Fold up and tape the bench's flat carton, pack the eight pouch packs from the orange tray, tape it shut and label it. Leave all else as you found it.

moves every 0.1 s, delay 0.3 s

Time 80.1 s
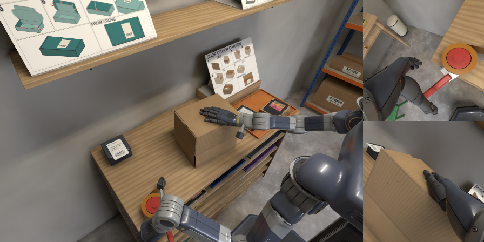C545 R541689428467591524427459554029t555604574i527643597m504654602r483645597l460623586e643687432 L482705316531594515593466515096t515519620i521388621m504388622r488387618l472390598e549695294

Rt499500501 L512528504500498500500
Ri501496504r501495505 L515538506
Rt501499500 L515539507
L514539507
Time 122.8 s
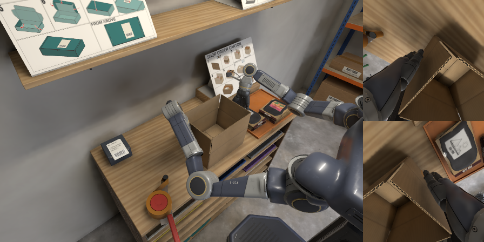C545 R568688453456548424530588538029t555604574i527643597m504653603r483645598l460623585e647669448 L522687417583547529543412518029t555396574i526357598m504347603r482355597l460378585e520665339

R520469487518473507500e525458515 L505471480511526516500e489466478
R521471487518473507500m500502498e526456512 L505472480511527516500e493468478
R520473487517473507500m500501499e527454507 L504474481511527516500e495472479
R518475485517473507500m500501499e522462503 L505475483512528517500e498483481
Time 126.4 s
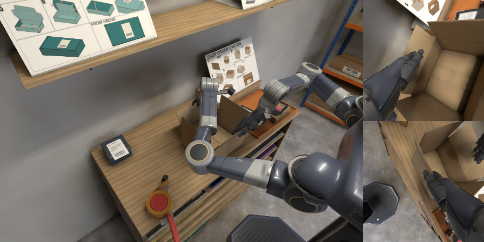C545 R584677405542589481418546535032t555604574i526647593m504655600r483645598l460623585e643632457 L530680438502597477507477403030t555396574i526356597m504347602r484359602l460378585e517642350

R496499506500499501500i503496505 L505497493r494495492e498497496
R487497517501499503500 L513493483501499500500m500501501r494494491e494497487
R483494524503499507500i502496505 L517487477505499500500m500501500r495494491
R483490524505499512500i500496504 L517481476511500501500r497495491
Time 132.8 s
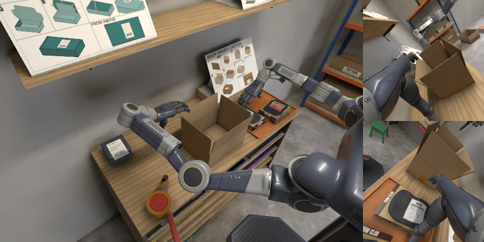C545 R603704487501600497425499434096t515467610i521627610m504627612r487627607l470623586e675660455 L493662408529593524428537441096t515536606i521371607m504370608r488369604l469375583e512643334

R502523498t500498498m500499501l500501499
R501511498t500501500l500500501
R501504499t500506504i500496502m500497501
Rt500513508i499493504m500495502
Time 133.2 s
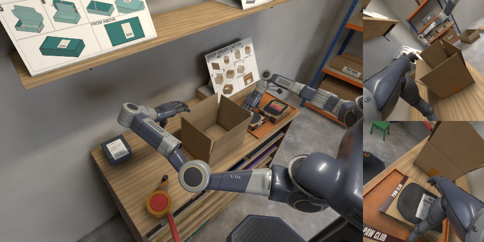C545 R605720486501600497425499434096t515470612i521623613m504623614r488624610l471619590e674666453 L493662408529593524428537441096t515536606i521371607m504370608r488369604l469375583e512643334

Rt501515509i499492504
Rm500498501
Rt501500500i501506497m500504498
hold
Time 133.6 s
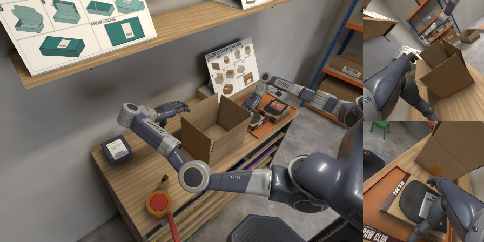C545 R605722486502600498425500434096t515470612i521618616m504619616r488624610l471618591e674666452 L493662407529593524428537441096t515536606i521371607m504370608r488369604l469375583e512643335

R501499499t500492495
Rt499497498i500502499
hold
hold
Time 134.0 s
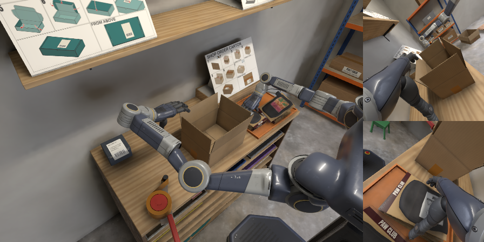C545 R605723486502600497425499434096t516473614i521621614m504622615r488624610l471618592e674667452 L493663408529593523428537441096t515536606i521371607m504370608r488369604l469375583e512644335

R499477500e501488506
R498455502e502479509
R498446503e500476510
R498450503e496478509
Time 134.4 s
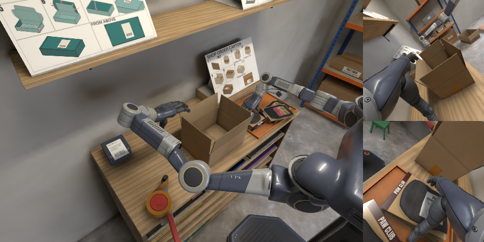C545 R605723486501600497425499434096t515470613i521623613m504623614r488624610l471618592e674667452 L493662408529593524428537441096t515536606i521371607m504370608r488369604l469375583e512643334

R499469502e495485506
R500490500
hold
hold
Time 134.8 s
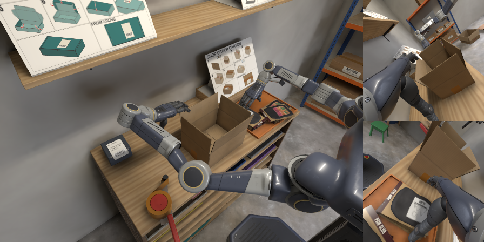C545 R604701487501600497425499434096t515470613i521623613m504623614r488624610l471618591e675656456 L493662408529593524428537441096t515536606i521371607m504370608r488369604l469375583e512643334

hold
hold
R502519497
R503539495500501500500
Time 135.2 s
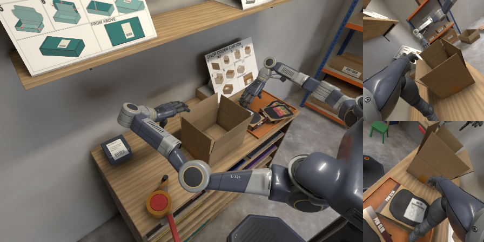C545 R604700488501600497425499434096t515470613i521623613m504623614r488624610l471618591e675656456 L493663408529593524428537441096t515536606i521371607m504370608r488369604l469375583e512643335

R504545495
R504540496500501500500
R502530497e497509496
R501519498
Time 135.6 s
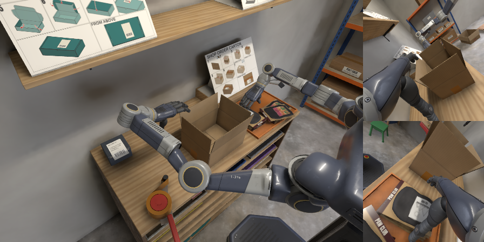C545 R604713486501600496424499435096t515470613i521623613m504623614r488624610l471618591e675663454 L493663408529593524428537441096t515536606i521371607m504370608r488369604l469375583e512643334

R501508499
hold
hold
R501500499t500503502i500495503m500497503r500497503l501495504
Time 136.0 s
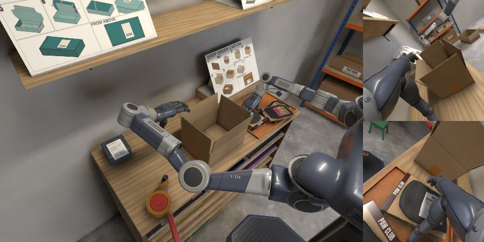C545 R605723486501600496424499435096t515470613i521623613m504623614r488624610l471618591e674666452 L493663408529593524428537441096t515536606i521371607m504370608r488369604l469375583e512644334

Rt500504503i500495504m500496504r500496504l501495505
Ri500495504m500495504r500495504l500495504
Rt500503502i500495504m500494504r500494504l499493505
R500500499i500494504m500494504r500494504l500496503
Rt500503502i500493504m500494503r500494503l500495504
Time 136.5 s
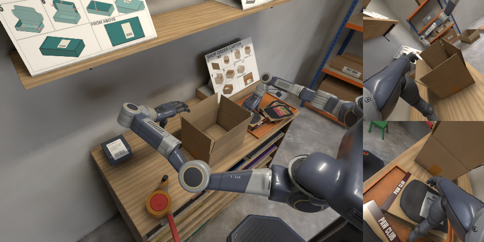C545 R605723486501600497424499435096t515474615i521619616m504619618r488620614l472612596e674666452 L493662408529593524428537441096t515536606i521371607m504370608r488369604l469375583e512643334

Ri500498500m500494503r500494503l500496503
Rt500501500i500497501m500499500r500493504l500497502
Rt500506502i500494503m500499500
Rt500512504i500491504m500498500r500498501
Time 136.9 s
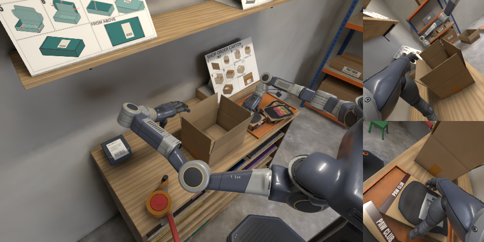C545 R605723486501600496424499435096t515476617i521614620m504613622r488614618l472607600e674666452 L493662408529593524428537441096t515536606i521371607m504370608r488369604l469375583e512643334

R501498499t500516506i500489504m500496501r500496501
R501493499t499513504i499488504r500495501
R500469500t498512503i499487504m500495501
R500449500t497511503
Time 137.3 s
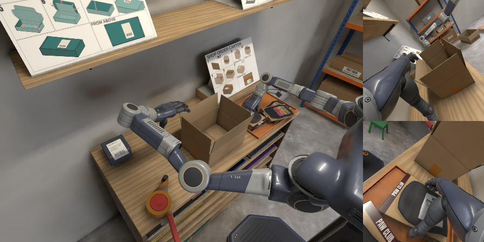C545 R605723486501600496424498435096t516479618i521614620m504612622r488611620l472604602e674666452 L493662408529593524428537441096t515536606i521371607m504370608r488369604l469375583e512643335

R500461499t496510503i500486505
R501486499
Rt495510502r501495501
R500500500
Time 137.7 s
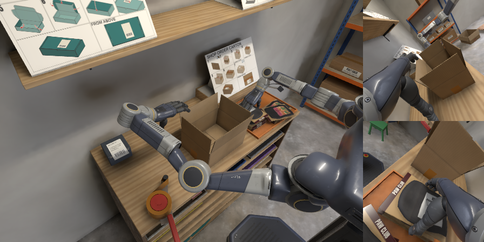C545 R605711486501600497424499435096t517481619i521614620m504612622r487611620l472604602e676663454 L493663408529593523428537441096t515536606i521371607m504370608r488369604l469375583e512643335

hold
hold
R497483498500513500500e510496500
R493466498499526500500e520494499
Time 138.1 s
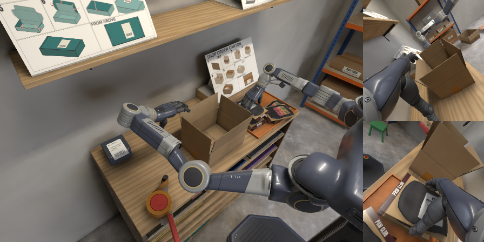C545 R604708486501600496424499435096t515481619i521614620m504612622r488612619l472604602e676661454 L493663408529593523428537441096t515536606i521371607m504370608r488369604l469375583e512643335

R491459498498530501500e521494498
R490460497498531501500t496508502i500486505m501494501r501496501l500499501e517493499
R489459497498531499500
R487460497498530499500
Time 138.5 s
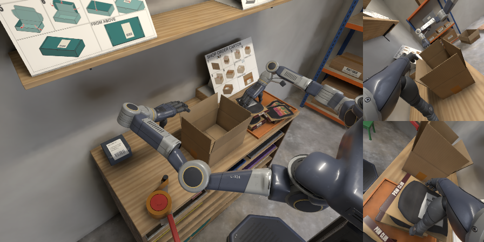C545 R602699486500600495410498456096t515481619i521614620m504612622r488612619l472605602e683660454 L493663408529593524428537441096t515536606i521371607m504370608r488369604l469375583e512644334

R485461496498530498500
R483461494498530497500e496470509
R477463488498528495500
R472468482497527494500
